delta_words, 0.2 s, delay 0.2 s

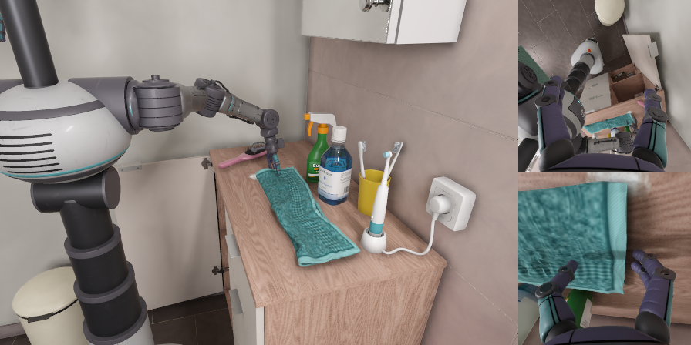R 49 445 954, 17 98 -9, -25 13 96, 58, tips 0 -35 96, 8 35 97, -8 34 97. L -576 27 827, 0 100 0, 25 0 97, 83, tips 0 50 96, 8 -49 97, -8 -49 97. Camera 1290, 0 43 90, 100 1 0

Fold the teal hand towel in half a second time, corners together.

R right 2 up 1 near 5 tipaway 0 open 1t500500501i500500500m500500500
